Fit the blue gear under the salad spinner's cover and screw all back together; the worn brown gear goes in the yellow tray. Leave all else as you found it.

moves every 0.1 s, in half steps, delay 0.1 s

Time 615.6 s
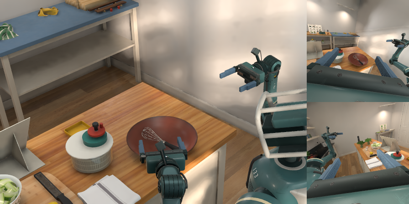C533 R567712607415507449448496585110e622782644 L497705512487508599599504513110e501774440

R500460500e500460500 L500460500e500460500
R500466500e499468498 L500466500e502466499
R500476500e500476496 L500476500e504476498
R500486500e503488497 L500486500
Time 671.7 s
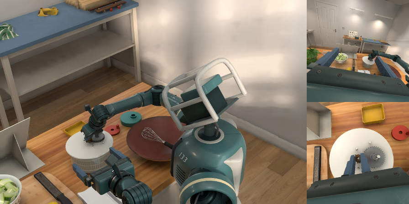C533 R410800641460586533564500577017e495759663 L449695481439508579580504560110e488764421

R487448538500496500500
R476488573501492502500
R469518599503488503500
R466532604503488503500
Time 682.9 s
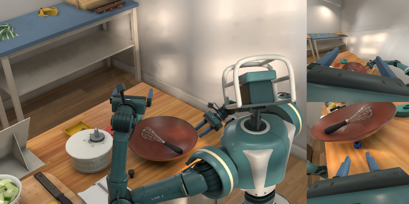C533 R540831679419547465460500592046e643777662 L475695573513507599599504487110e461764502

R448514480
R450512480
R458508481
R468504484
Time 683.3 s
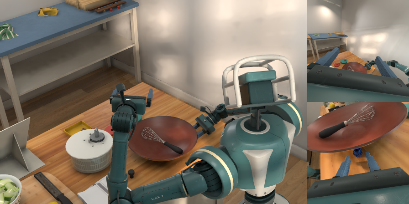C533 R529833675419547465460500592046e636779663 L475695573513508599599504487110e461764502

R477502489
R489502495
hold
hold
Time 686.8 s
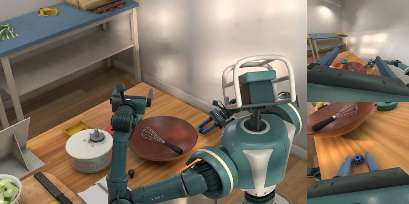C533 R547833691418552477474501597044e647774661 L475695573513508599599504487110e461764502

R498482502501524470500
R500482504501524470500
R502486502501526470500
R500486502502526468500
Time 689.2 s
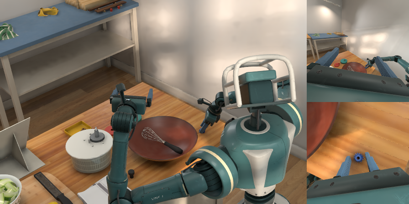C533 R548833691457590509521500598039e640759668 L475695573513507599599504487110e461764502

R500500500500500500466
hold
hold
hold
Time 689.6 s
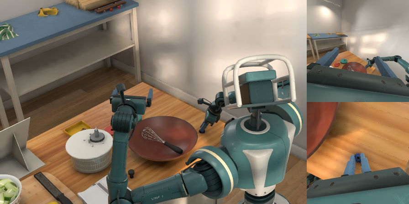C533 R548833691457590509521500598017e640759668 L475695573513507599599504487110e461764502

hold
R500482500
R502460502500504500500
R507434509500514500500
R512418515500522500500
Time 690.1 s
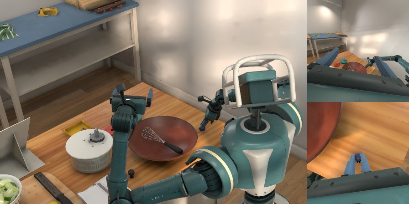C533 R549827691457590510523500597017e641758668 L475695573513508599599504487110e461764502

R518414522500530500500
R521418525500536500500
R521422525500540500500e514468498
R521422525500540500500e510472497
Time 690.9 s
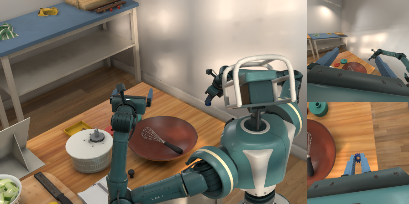C533 R557794701468590529568500574017e647748666 L475695573513508599599504487110e461764502

R521426525500538500500
R520432520500534500500
R514448516500526498500
R511466511500518498500
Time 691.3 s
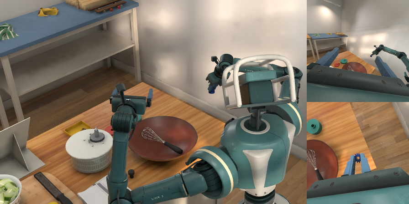C533 R562779706476590537584500554017e646744666 L475695573513507599599504487110e461764502

R505484507
R502494502
hold
hold
hold
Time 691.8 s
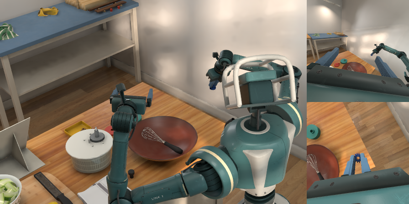C533 R563776707479590538587499549017e645743667 L475695573513508599599504487110e461764502

hold
hold
R500502502
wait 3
B501501503
B503502511
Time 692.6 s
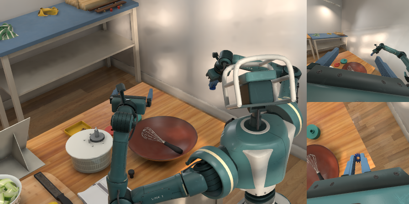C533 R562776707479590538587499550017e645743667 L475695573513508599599504487110e461764502

B507504522
B510507534
B514510546
B517512555
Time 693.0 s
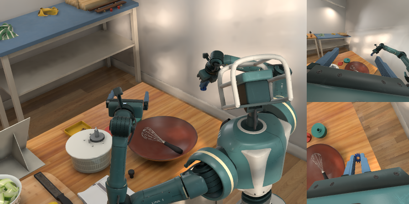C533 R547776706476590536583500556017e635743671 L470695565506508600600504494110e461764496

B519514564
R498500500 B520516571
B522517577
B523518580
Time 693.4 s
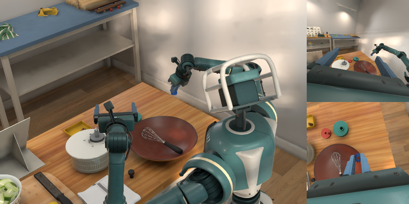C533 R507776697470590531571499570017e602743679 L459695544487508599599504513110e462764475

B524518582
B523518581
B523517579
B522517575
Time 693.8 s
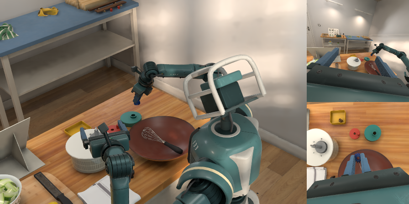C533 R462776675463590523553499585017e559743680 L450696516464508593593504536110e470764450

B520515570
B518514562
B516511553
B513509544
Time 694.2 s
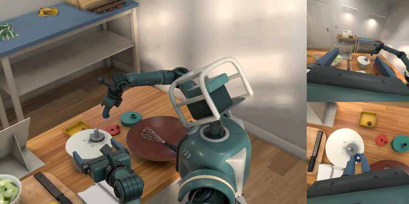C533 R429776650460590516535499594017e521743673 L448696491447507584585504553110e481764429

B509507533
R501500502498500501500 B506505521
hold
hold
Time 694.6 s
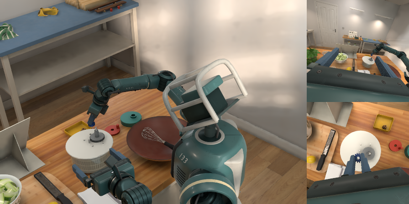C533 R416776637458590512527500596017e503743667 L449696480440507579580504560110e488764420

hold
hold
hold
hold
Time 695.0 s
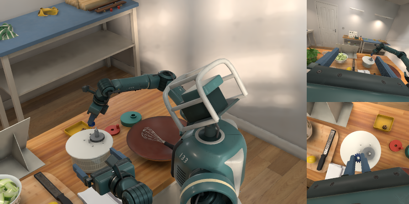C533 R417776637458590512527500596017e503743667 L449695481440508579580504560110e488764420

hold
hold
R497508503500506500500
R493516503500512500500
R488528507500520500500
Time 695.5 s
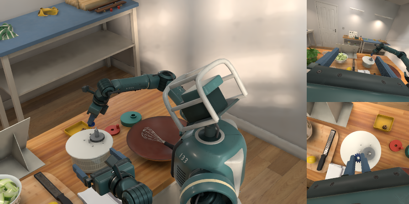C533 R416776637458590513528500596017e503743667 L449695480440507579580504560110e488764420

R483538511500526500500
R480546511500530500500
R480552511500532500500
R482558509501530502500
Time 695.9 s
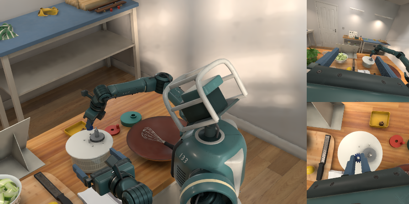C533 R413784639461590519545500589017e499745665 L449695480440508579580504560110e488764420

R486560509501524502500
R493552503500514500500
R497536503500506500500
R500520500
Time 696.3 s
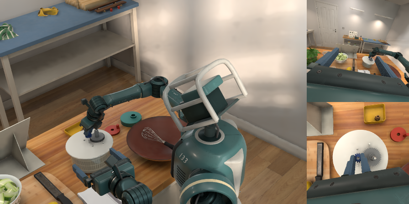C533 R410795641465590526559500580017e495748663 L449695480440508579580504560110e488764420

hold
hold
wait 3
R501498502
hold
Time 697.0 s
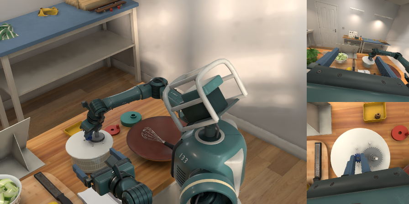C533 R410798641465590527560500580017e495749663 L449695480440508579580504560110e488764420

hold
hold
R499500498
R499502496
R499506496
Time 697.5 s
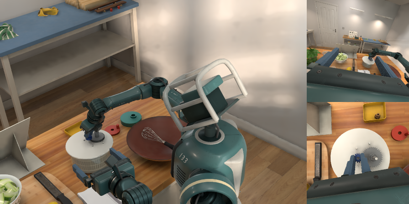C533 R410798641465590526560500580017e495749663 L449695480440508579580504560110e488764420

R500510497
R500512500
R500512500
R500512500
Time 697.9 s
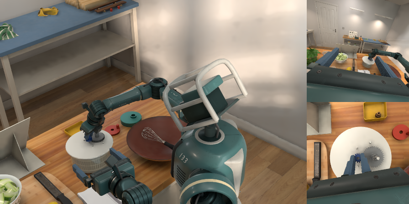C533 R410800640465590526560500580017e495749662 L449695480440508579580504560110e488764420

R500512500
R500512500
R500512500
R500512500
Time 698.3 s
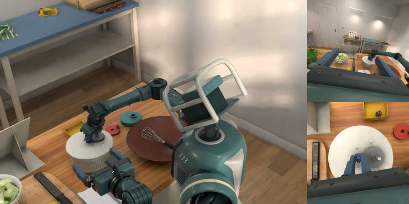C533 R410802640465590527560500580017e495750662 L449695480440508579580504560110e488764420

R500512500
R500508500
R500504500
hold
hold
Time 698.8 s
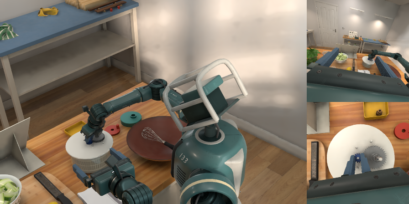C533 R410804640465590527560500580017e495751662 L449695480440507579580504560110e488764420

R500502500
R500498500500500500512
hold
hold
hold
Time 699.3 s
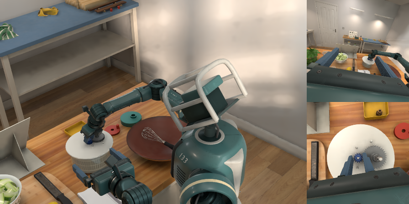C533 R410804640465590527560500580029e495751662 L449695480440508579580504560110e488764420

R500496500
R500480500
R500462500
R500438500e498474501
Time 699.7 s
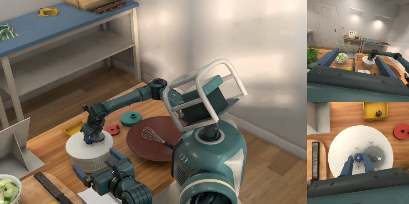C533 R410801640465590527560500580029e495750662 L449695480440508579580504560110e488764420

R503422503
R513420523500502500500
R526436545499506498504
R541466573500510500500
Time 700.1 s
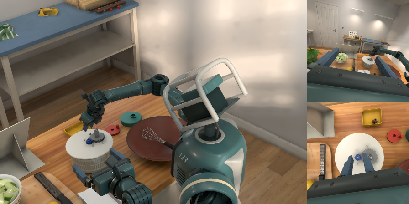C533 R412786643465590527561500580029e496745663 L449696480440507579580504560110e489764420

R550498591500510500507
R554524598500512500500
R552534597500512500503
R551544592503512500500
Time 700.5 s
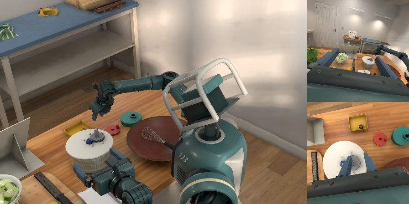C533 R422786661467590529567500574039e508746669 L449695480440507579580504560110e489764420

R552550589503512500503
R550552588500512500500
R550552588500512500503
R550552588501512502500
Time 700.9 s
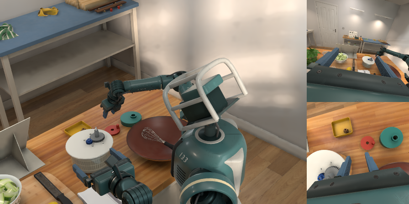C533 R433796680470590533573500568045e522748673 L449695480440507579580504560110e489764420

R550552588501512502503
R549552589501512502500
R549552589501510502503
R550552588501510502500
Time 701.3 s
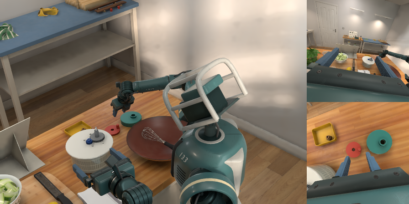C533 R443807698472589536578500562051e532748674 L449695480440507579580504560110e489764420

R552552587500512500500e521504501
R547550583500512500500e512506498
R543546576503510500503e504506499
R534534558503508500500e502502499
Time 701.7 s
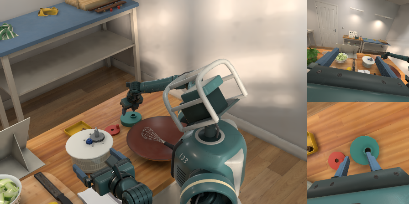C533 R453818716474589538583500556054e536748674 L449695480440508579580504560110e488764420

R523522538e498500501
R511510520500502500500e499500498
Re499500498
hold
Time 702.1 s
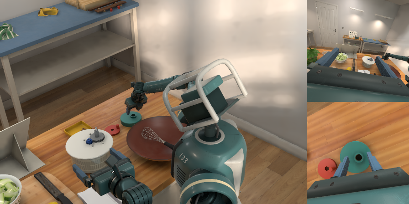C533 R457822723475589540585500553054e536749674 L449695480440508579580504560110e488764420

hold
hold
R499516498
R499530498
R500536500
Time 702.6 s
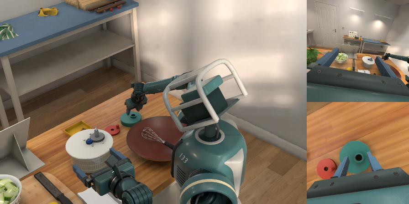C533 R457824723476589540585500553054e535749674 L449695480440507579580504560110e488764420

R500528500
R500516500
R500506500
hold
